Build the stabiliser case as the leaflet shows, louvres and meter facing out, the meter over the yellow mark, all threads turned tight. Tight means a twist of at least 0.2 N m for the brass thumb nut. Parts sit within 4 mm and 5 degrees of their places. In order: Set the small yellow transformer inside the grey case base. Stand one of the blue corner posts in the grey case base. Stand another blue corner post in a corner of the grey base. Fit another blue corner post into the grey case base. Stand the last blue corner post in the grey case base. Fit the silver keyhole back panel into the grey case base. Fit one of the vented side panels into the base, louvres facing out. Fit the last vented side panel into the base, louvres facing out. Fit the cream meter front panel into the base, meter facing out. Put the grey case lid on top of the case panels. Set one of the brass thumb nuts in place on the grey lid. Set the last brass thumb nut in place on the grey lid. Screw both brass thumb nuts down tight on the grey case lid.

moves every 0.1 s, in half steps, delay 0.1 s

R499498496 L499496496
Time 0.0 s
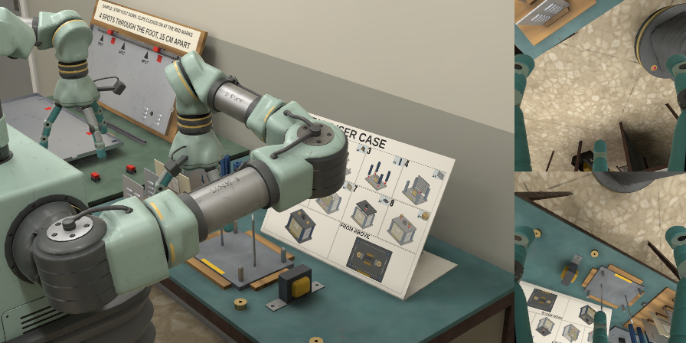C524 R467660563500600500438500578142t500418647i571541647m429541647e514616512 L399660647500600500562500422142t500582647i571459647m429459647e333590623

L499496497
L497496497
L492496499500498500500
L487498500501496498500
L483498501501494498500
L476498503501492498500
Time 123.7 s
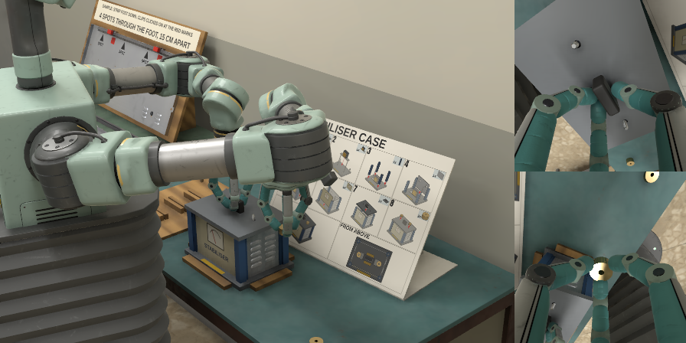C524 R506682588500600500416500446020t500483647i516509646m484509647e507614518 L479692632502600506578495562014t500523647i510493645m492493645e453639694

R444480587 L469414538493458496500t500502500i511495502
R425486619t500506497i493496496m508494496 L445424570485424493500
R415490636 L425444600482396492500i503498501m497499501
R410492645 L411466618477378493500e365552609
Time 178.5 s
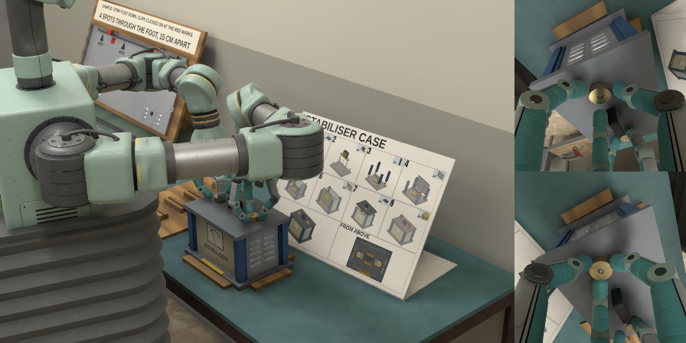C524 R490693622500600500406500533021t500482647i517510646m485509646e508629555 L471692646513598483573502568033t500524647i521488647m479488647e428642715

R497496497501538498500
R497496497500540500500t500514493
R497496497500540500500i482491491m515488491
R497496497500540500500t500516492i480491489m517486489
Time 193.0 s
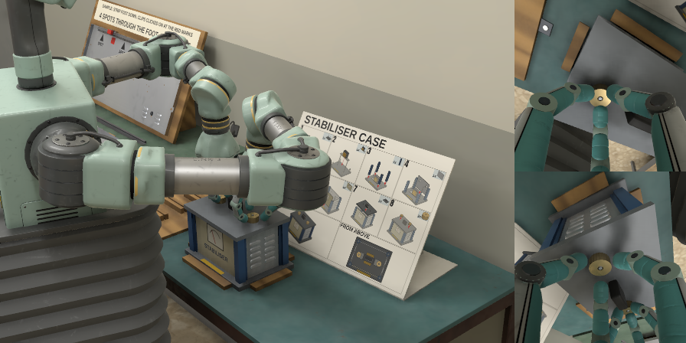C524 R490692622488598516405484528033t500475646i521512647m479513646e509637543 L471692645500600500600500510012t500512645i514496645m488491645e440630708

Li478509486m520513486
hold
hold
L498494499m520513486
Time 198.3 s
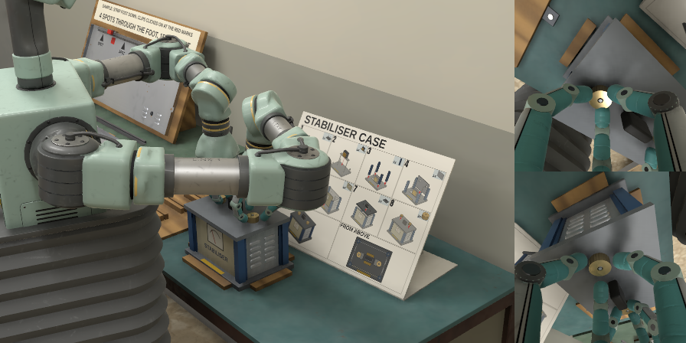C524 R490692622488598516405483528033t500475646i521512647m479513646e509637543 L471694645500600500596500529019t500518645i514490646m484494646e440633708

L499492497500520500500
L498492499500522500500
L498492499501520498500
L498492499501516498500i482519486m528507484
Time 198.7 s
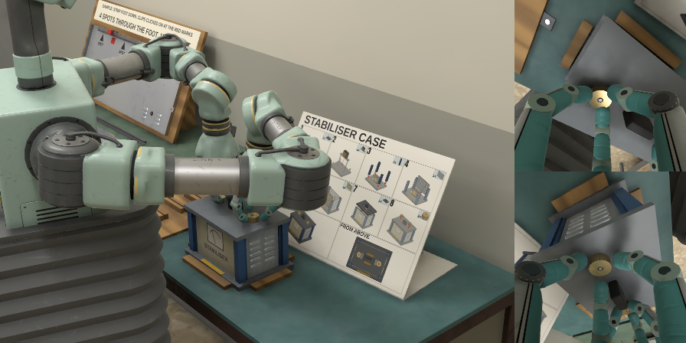C524 R490692622488598516405483528033t500475646i521512647m479513646e509637543 L471694645500600500598500519019t500518645i514489646m484494646e440632708

hold
hold
hold
Lt500489494i481510488m520510487
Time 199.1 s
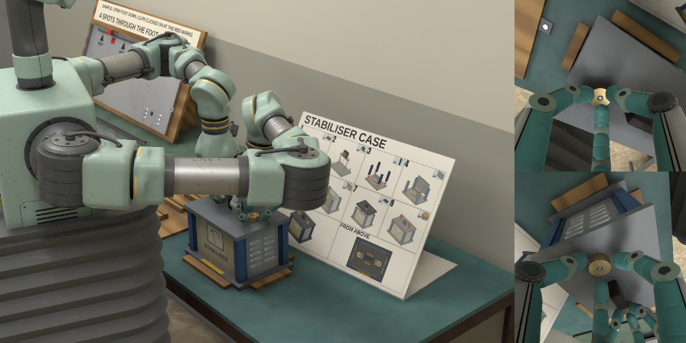C524 R489692622488598516405484528033t500475646i521512647m479513646e509637543 L471692645500600500599500513012t500513644i513493645m487494645e440630708

Li480511487m521510486
L498498499t500491495i483509489m518509489
L499492497t500500499i494503496m507502496
L499486497t500512502i507495501m493494501
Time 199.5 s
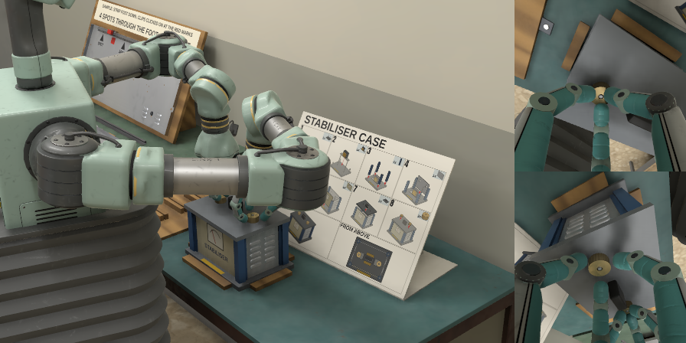C524 R490692622488598516405483528033t500475646i521512647m479513646e509637543 L471692645500600500599500512012t500513644i513493645m487494645e440630708

L499482497t500516503i512492502m488491502
L497482497i514492502m485490502
Li509495501m491495501
Li503498500
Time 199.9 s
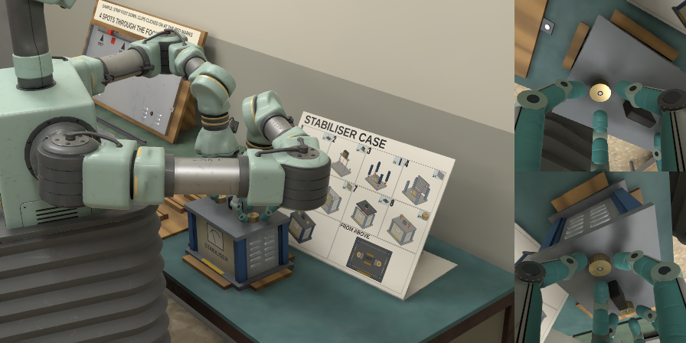C524 R490692622488598516405483528033t500475646i521512647m479513646e509637543 L471690645500600500599500512039t500528646i524486646m476486646e440629708

hold
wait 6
L499512497500498500500i501500500
L501524498500492500500
L501524498500464500500
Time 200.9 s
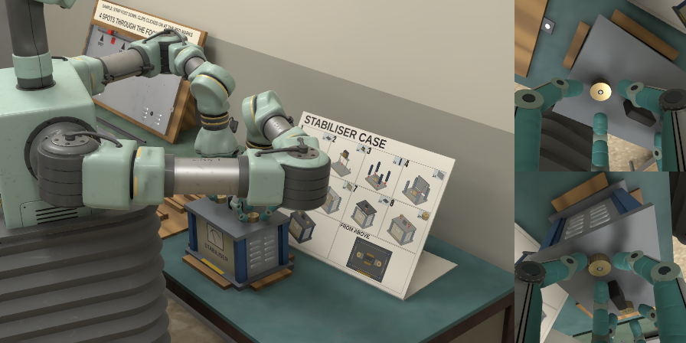C524 R490692622488598516405484528033t500475646i521512647m479513646e509637543 L471691645500600500599500513043t500529647i526485646m474485646e440629708

L498514499500432500500
L498504499500406500500
L498500499500398500500
L498500499500424500500
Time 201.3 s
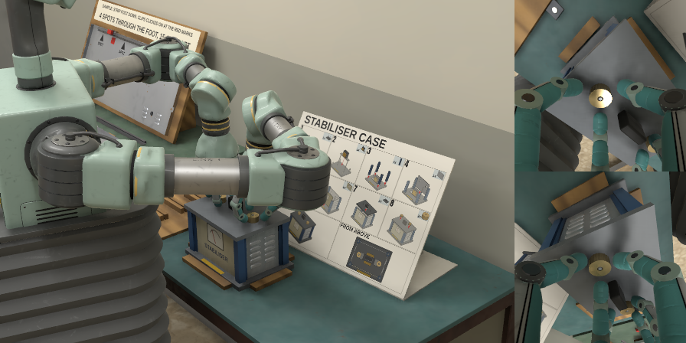C524 R490692622488598516405483528033t500475646i521512647m479513646e509637543 L471694645500600500589500547043t500529647i526485646m474485646e440634708

L498500499500456500500
hold
hold
hold
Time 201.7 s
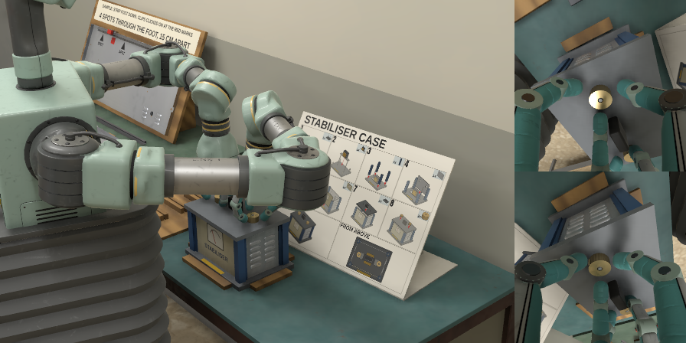C524 R490692622488598516405484528033t500475646i521512647m479513646e509637543 L471694645500600500573500568043t500529647i526485646m474485646e440637708

hold
L498496499t500495500i496502500m504502500
hold
Lt500495500m504502500
L498496499t500495500i496502500m504502500
